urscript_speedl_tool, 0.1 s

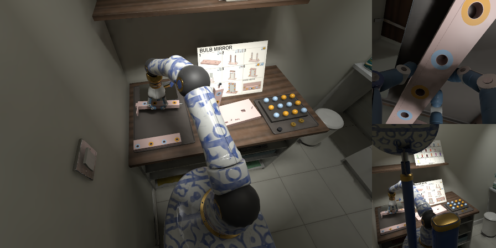R -156 691 608, -5 100 -1, 7 -1 -100, 40, tips 0 -34 147, 19 16 144, -19 16 144. Base. Head -10 55. Camera 756, 0 82 57, 100 0 0

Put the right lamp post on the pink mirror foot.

speedl(in_tool([0.156, -0.046, -0.112, -0.21, -0.57, 0.95]), a=5)
rq_move(210)
set_thumb([0.000, 0.000, 0.000])
set_index([0.000, 0.000, 0.000])
set_middle([0.000, 0.000, 0.000])
set_base([0.000, 0.000, 0.00])
set_head([0.00, 0.00])
